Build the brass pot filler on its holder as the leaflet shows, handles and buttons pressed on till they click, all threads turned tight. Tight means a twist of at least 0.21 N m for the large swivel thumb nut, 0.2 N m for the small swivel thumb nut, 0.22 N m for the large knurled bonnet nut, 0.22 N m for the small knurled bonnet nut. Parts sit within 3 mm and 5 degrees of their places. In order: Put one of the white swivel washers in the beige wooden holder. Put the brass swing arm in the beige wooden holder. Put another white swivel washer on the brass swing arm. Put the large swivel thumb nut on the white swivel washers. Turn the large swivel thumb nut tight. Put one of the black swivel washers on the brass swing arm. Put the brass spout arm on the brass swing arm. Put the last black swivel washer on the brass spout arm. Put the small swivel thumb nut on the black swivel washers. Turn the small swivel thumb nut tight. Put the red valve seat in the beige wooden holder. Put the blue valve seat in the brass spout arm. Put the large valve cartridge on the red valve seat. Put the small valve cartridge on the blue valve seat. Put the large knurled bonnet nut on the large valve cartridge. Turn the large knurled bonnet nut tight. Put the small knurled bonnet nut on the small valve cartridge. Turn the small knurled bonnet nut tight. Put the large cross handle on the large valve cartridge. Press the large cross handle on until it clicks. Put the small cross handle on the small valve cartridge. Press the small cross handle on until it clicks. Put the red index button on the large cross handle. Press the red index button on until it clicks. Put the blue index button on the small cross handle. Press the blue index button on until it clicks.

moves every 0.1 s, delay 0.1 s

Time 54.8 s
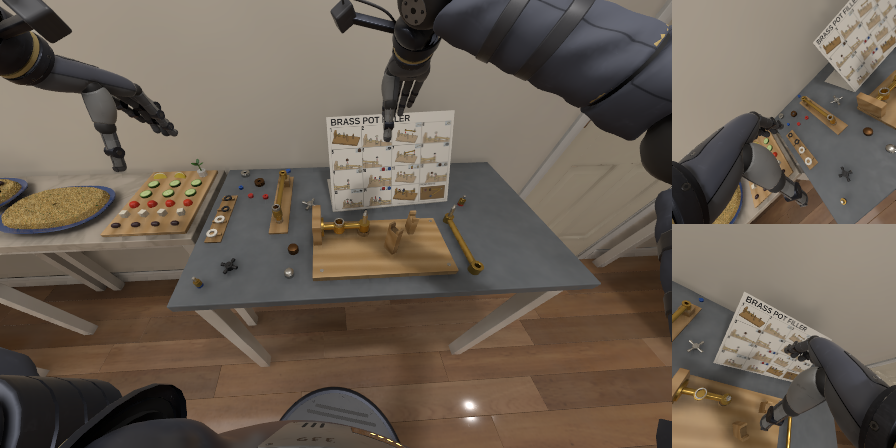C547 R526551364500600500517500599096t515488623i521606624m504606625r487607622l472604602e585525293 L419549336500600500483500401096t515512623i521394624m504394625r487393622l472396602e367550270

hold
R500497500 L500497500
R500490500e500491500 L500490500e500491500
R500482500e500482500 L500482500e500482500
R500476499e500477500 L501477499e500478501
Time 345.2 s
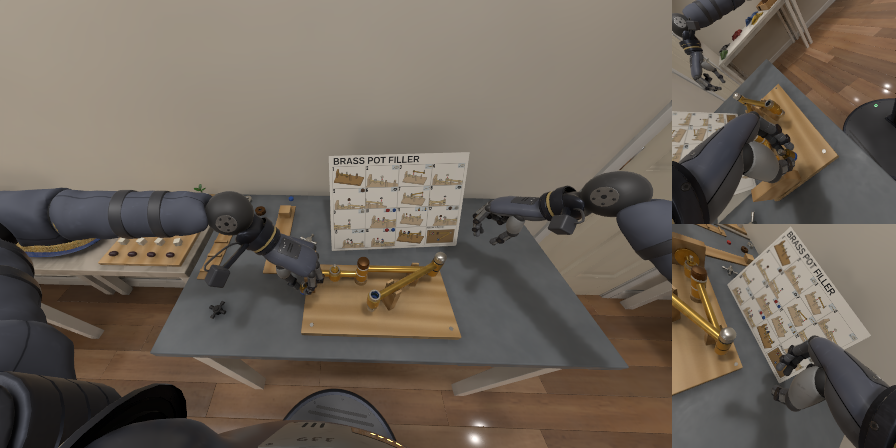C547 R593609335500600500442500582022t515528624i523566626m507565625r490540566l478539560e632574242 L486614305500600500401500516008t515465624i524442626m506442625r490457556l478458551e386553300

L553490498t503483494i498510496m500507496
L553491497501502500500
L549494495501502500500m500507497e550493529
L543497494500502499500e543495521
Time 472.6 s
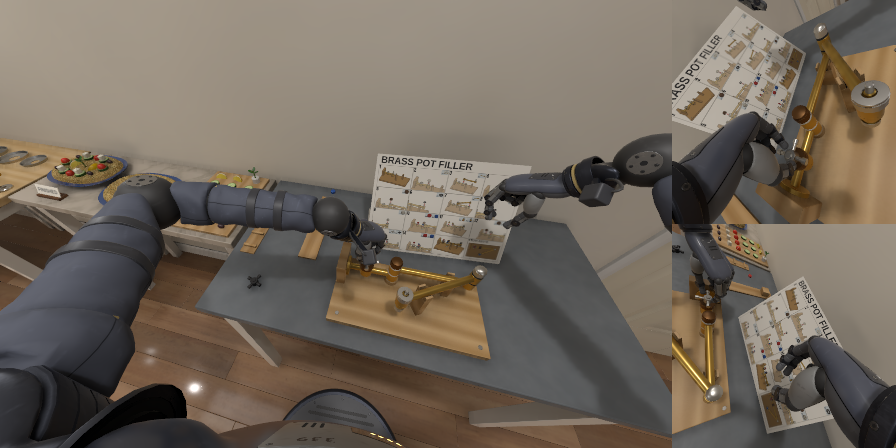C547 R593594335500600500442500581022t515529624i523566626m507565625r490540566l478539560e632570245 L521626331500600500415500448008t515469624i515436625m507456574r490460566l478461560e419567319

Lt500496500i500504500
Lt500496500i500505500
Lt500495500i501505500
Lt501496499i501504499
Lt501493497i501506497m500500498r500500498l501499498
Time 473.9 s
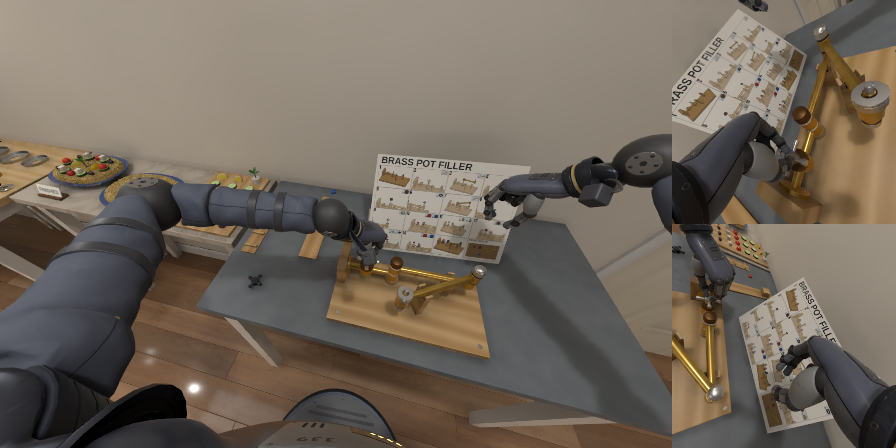C547 R593593335500600500442500581022t515529624i523566626m507565625r490540566l478539560e633570246 L522626333502600501415502448000t515463624i516444625m507456570r490459562l479460556e420568320

hold
L499513499
L499508499
L499504499
L499500499t500495499i500504499
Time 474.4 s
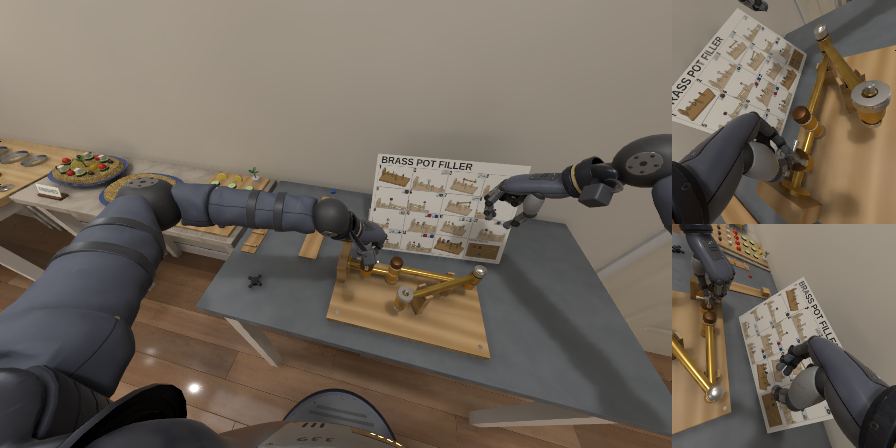C547 R593594335500600500442500581022t515529624i523566626m507565625r490540566l478539560e633570245 L521626332501600500415501448000t515463624i516444625m507456570r490459562l479460556e420567319

L499500499500500501500t500498500i500501500
Lt500501500i500500499
Lt500503500i500499500
Lt500505500i500497500
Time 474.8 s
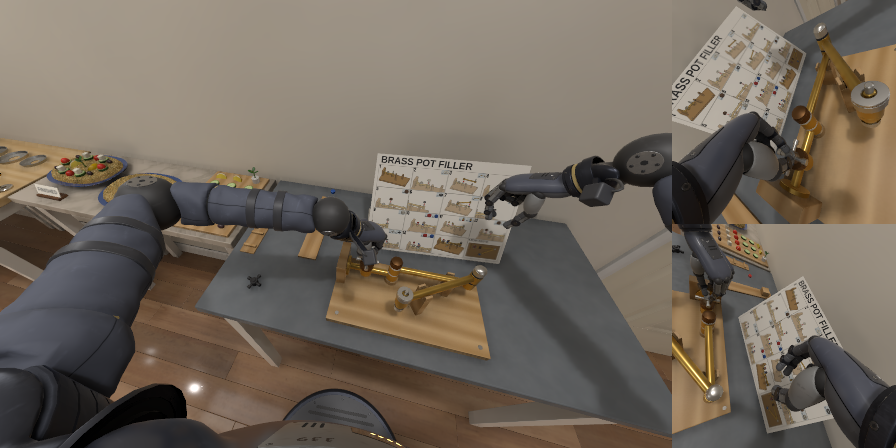C547 R593593335500600500442500581022t515529624i523566626m507565625r490540566l478539560e632570245 L521626331500600500415500448000t515463624i516442625m507456570r490459562l479460556e420567319

Lt500506500i500496500
L500500500t500508500i499491500m500500502r500500502l500500502
Li499490500
Lt500505500i499494500m500501503r500500502
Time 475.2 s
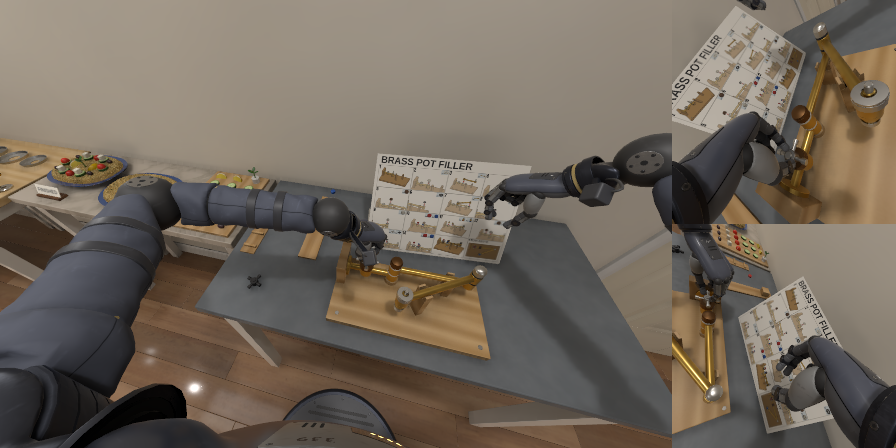C547 R593593335500600500442500581022t515529624i523566626m507565625r490540566l478539560e632570245 L521626331500600500415500448009t515470624i516436625m507456571r490459563l478460557e420567319

Lm499500502r500500502l500500501
Li500501500m499500502
Ll501500501
Lm500500501
hold
Lr500501501
L500499500t500503500i500497500
L499492500
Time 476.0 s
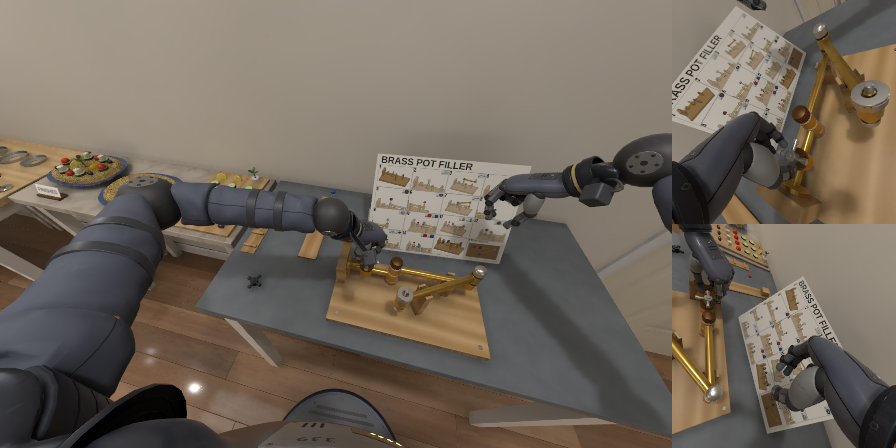C547 R593594335500600500442500581022t515529624i523566626m507565625r490540566l478539560e632570245 L521626331500600500415500448014t515474624i515433625m506457574r490460566l479461559e420567319

L497485500e497487501
L487483500500501500500
L475485499500503500500
L462489499500504500500
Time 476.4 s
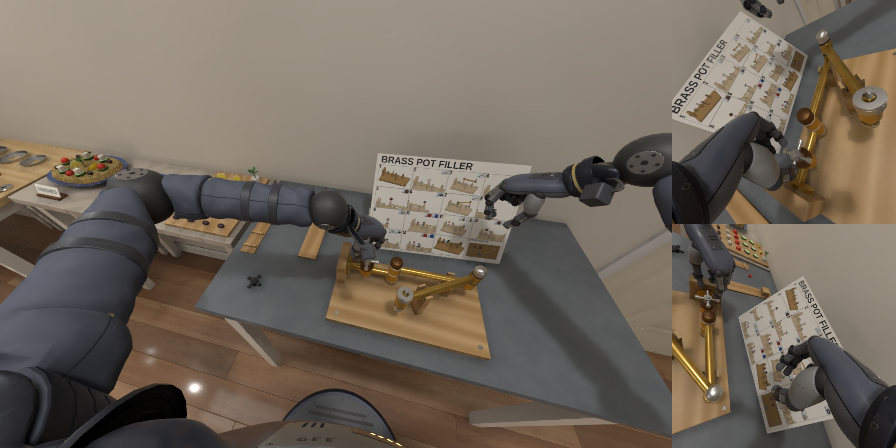C547 R593593335500600500442500581022t515529624i523566626m507565625r490540566l478539560e632570245 L517620331500600500414500449018t515476624i515430625m506457574r490460566l479461559e413562318

L452493499500505500500
L448498499499506500500
L448501498499506500500e454493469
L449505498500506500500e457495466
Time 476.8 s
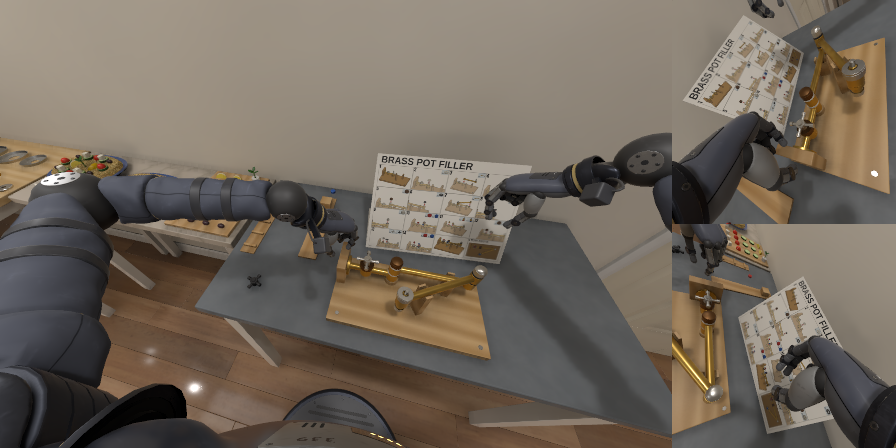C547 R593593335500600500442500581022t515529624i523566626m507565625r490540566l478539560e633570245 L497617331500600500410500456018t515476624i515430625m506457574r490460566l479461559e393559306

L450508498500506500500e460496464
L450512497500506500500
L451514497500507500500
L451517496499507501500
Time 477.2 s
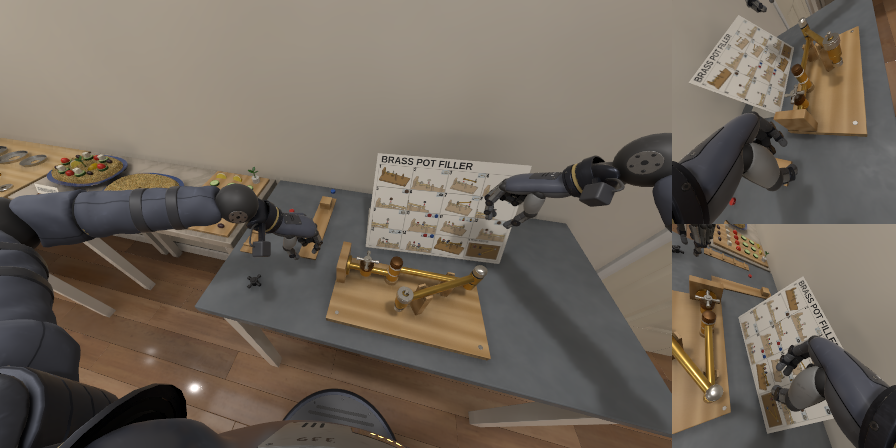C547 R593593335500600500442500581022t515529624i523566626m507565625r490540566l478539560e632570245 L474621330501600501407501464018t515476624i515430625m506457574r490460566l479461559e377558290

L451518497500506501500
L452519497500506500500
L454519496500506500500
L460518497500505501500
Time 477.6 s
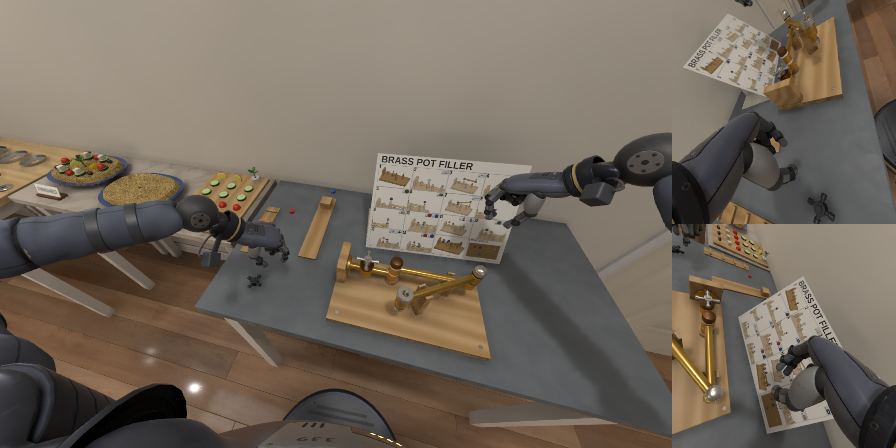C547 R593593335500600500442500581022t515529624i523566626m507565625r490540566l478539560e632570245 L453629329501600500404501472018t515476624i515430625m506457574r490460566l479461559e369559275

L467516498500504501500
L477513499
L485509499500502500500
L493505499
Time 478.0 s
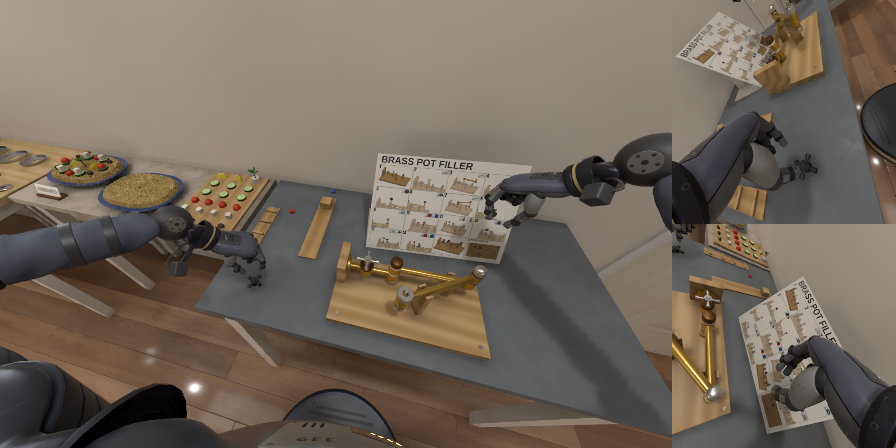C547 R593593335500600500442500581022t515529624i523566626m507565625r490540566l478539560e633570245 L440636328500600500403500477018t515476624i515430625m506457574r490460566l479461559e367559270

L498502500
L500501500
hold
hold
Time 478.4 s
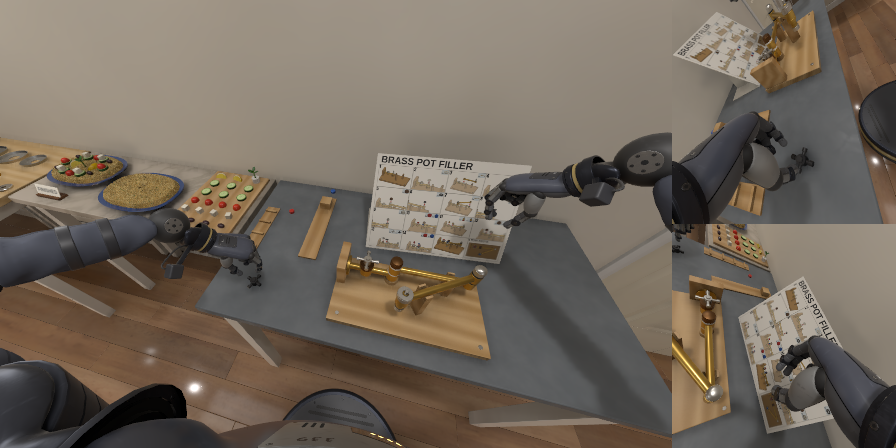C547 R593593335500600500442500581022t515529624i523566626m507565625r490540566l478539560e632570245 L439637328500600500402500478018t515476624i515430625m506457574r490460566l479461559e367559270

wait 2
L500509500
L500519500
L500524500
L500524500e504504509
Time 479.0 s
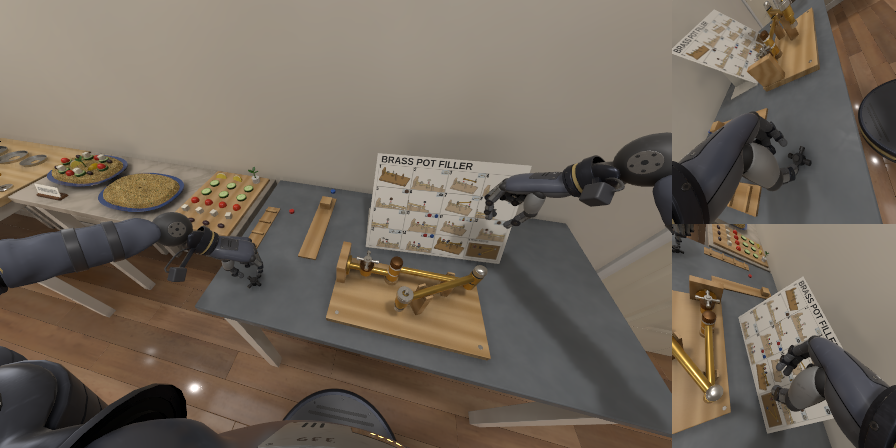C547 R593593335500600500442500581022t515529624i523566626m507565625r490540566l478539560e632570245 L439642328500600500402500478018t515476624i515430625m506457574r490460566l479461559e367561272

L499519500e503502507
L500511500
L500505499
L500502499
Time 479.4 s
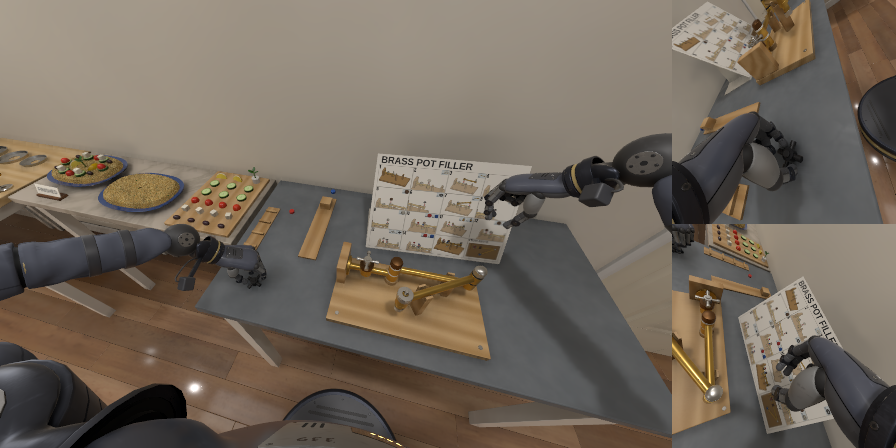C547 R593594335500600500442500581022t515529624i523566626m507565625r490540566l478539560e632570245 L439649328500600500402500478018t515476624i515430625m506457574r490460566l479461559e369562274

hold
Lt500497500i499503500
Lt500496500
Li500504500
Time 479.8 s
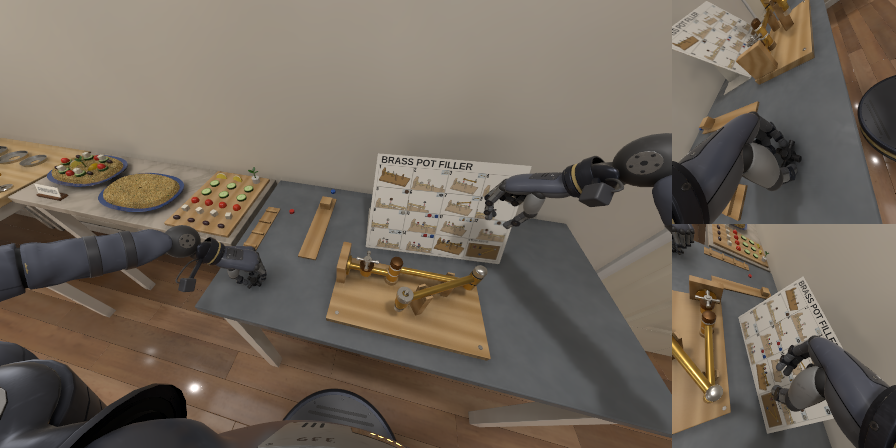C547 R593593335500600500442500581022t515529624i523566626m507565625r490540566l478539560e632570245 L439650328500600500402500478015t515474624i515431625m506457574r490460566l479461559e369562274

Lt500497500i500504500
Lt500497500i500504500
Li500504500
Lt500497500i500505500
